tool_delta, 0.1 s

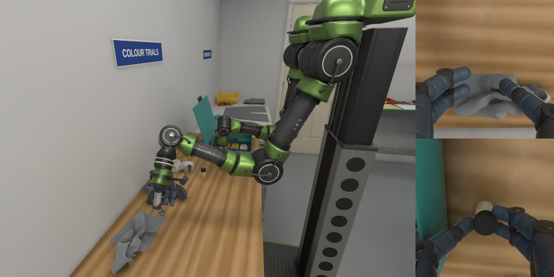R 84 584 1119, 0 100 0, -3 0 -100, 19, tips 0 -20 145, 12 17 147, -12 17 147. L -146 494 588, 1 100 0, -30 0 -95, 33, tips 0 26 145, 12 -25 146, -12 -24 146. Base. Camera 1494, 0 38 92, 100 0 0

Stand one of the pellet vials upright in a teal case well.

R500500496500500500485t500508497i500493498m500493498 L500500500500500500501t500500500i500500500m500500500 B500500500
